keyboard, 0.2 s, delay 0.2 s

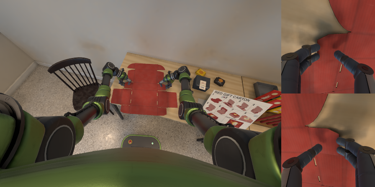R 212 864 504, -17 99 1, 98 17 -7, 30, tips 0 -21 145, 12 26 148, -12 25 148. L -131 863 527, 18 98 -1, 98 -18 -7, 30, tips 0 21 146, 12 -25 148, -12 -25 148. Base. Camera 1699, 0 90 44, 100 0 0

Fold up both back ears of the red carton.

R> a6 r12 w1 j1 x17 index 0 -2 0 middle 0 -1 0 L> d6 r12 s1 l1 x17 index 0 2 0 middle 0 1 0
